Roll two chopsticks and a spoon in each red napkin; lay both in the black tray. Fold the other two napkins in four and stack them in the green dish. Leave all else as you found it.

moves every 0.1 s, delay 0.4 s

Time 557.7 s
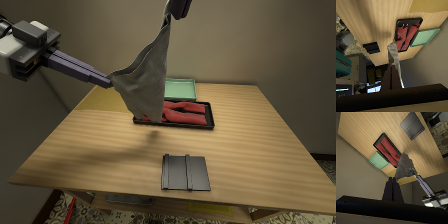C543 R505509325479582553420516443002e585483268 L462543324580559513495486599002e368523255 E506543

R501509496499488495500e504504502 L491491500501500510500
R501509496499488496500 L491490500502500509500
R501509496499488496500 L491491500502501509500
R500509496499488495500 L491491500502500509500
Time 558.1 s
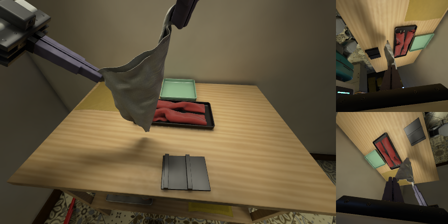C543 R506513323475585547435521427002e588487270 L458538323569570515497482598002e370516256 E506543

R500509496499487495500 L491491499502500510500
R501509496499487495500 L490491499501500510500
R502509497499488495500 L491491500501500510500
R501509497499488496500 L491491500502500509500
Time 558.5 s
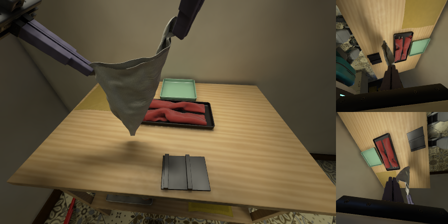C543 R506517322472587541451523416002e589490272 L454534323559579516500479598002e373511258 E506543

R500509496499488496500 L491490500502500509500
R501509495499488495500 L491491500502500509500
R501509496499489495500e499502502 L491492500502500509500
R501507497499491497500 L492493500501501508500
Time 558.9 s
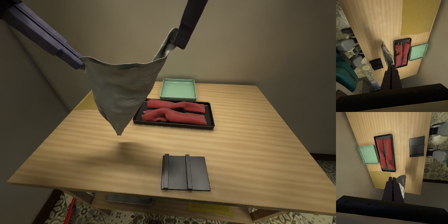C543 R506521320472590534469525408002e589493275 L449530323546587518503478597002e376505259 E506543

R500504498500493498500 L495495500501500505500
R500502499500496499500 L498497500501500503500
hold
hold
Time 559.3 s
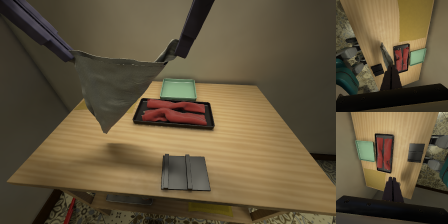C543 R507525318473592528487525404002e589494276 L446527323535591521506475597002e379500259 E506543

hold
hold
hold
hold
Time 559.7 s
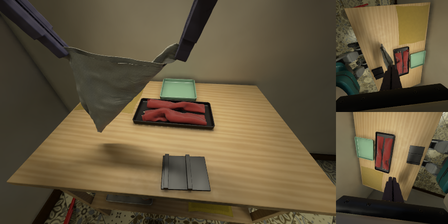C543 R507526318472592526492525403002e589495276 L445525323531593522508475596002e380499259 E506543

hold
hold
hold
R500499500500499501500 L500502500500500501500
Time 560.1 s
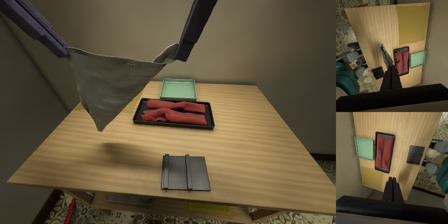C543 R507526318472592526492525404002e589495276 L445525323531593522508475596002e379499259 E506543

R500497500500499503500 L501503500500499502500e502495498
R499494500500498507500 L502505500499499504500
R498491500500498510500 L503507499500499506500
R498489501500498512500 L503509500500499507500
R497488501500497512500 L502509500500498507500
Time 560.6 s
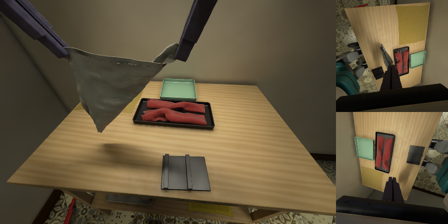C543 R507525318471592526493525403002e590495276 L445526323530593522508475597002e380498259 E506543

R497489500500497512500 L502509499499498506500
R497489500500497512500 L503509499499498506500
R498489500500497512500 L503510500499499507500
R498488500500497512500 L503510500500499507500
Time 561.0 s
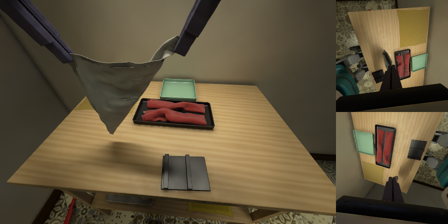C543 R506522318459588525492524403002e595499276 L446529323523595522508476597002e382496260 E506543

R497488500500497513500 L503509500500498507500
R497489500500497512500e512513497 L503508499500498507500
R498489501500497512500e511512497 L503509499500499507500
R498489501500497512500 L503509500500499507500
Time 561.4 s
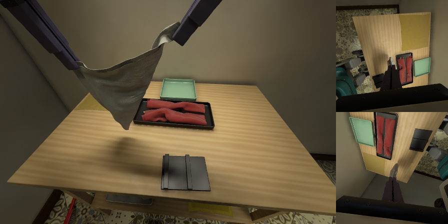C543 R505517318443579523492523403002e601504276 L447533323513597521508478597002e385493262 E506543

R497489500500497512500 L503509500499499506500
R498490500500498511500 L503508500499498506500
R498493500500498508500 L502506500500499505500
R499496500500499505500 L501504500500499503500
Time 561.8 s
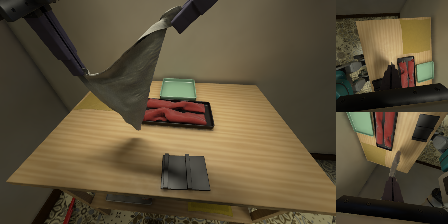C543 R503511318427565520492521403002e607512275 L448537323501598521508479597002e391489264 E506543

R499497500
R500499500500500501500
hold
hold
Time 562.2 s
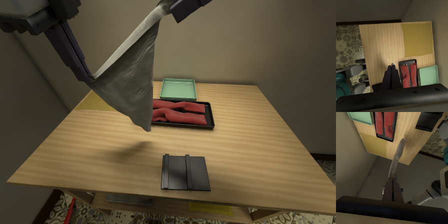C543 R502508318418555517493520402002e609516275 L449540322492598520508480598002e394487266 E506543

hold
R501499500
R502498500
R504497500
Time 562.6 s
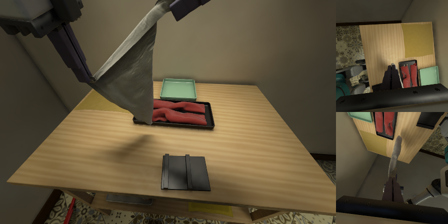C543 R502507318417553517492520402002e609517275 L450540323492598520507480598002e394487266 E506543

R504497499
R504497499
R504497500
R505497500
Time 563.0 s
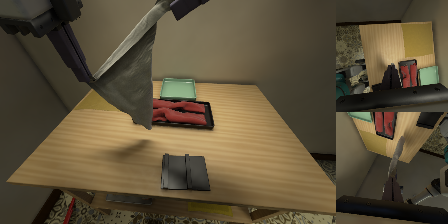C543 R503507318417553517492520402002e609517275 L450540323492598520507480598002e394487266 E506543

R505496500
R505496500
hold
hold
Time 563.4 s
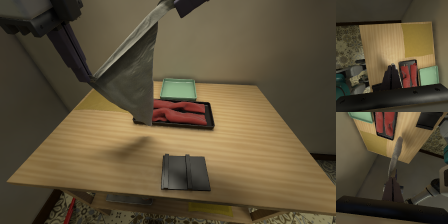C543 R504506318417554517492520402002e610516274 L450540323492598520507480598002e394487266 E506543

hold
hold
hold
hold
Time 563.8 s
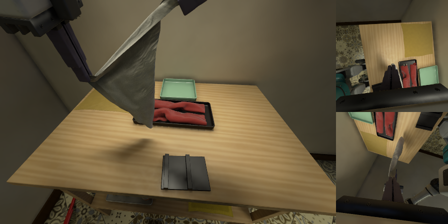C543 R505505318417554517492520402002e610516274 L450540323493598520507480598002e394487266 E506543

hold
hold
hold
hold
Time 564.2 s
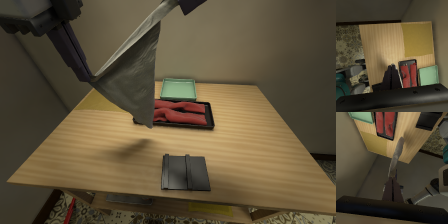C543 R505505318417554517492520402002e610516274 L450540323493598521507480598002e394487266 E506543

R501499500506496499500
R501499500513492498500
R502499500516490497500
R502498500516489497500e500502501
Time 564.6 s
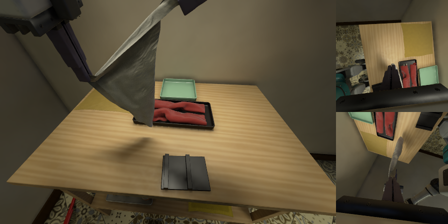C543 R505505318417554517492520402002e610516274 L450540323493598521507480598002e394487266 E506543

R501498500517489497500
R501499500517489497500
R501499500517489497500
R501499500517489497500
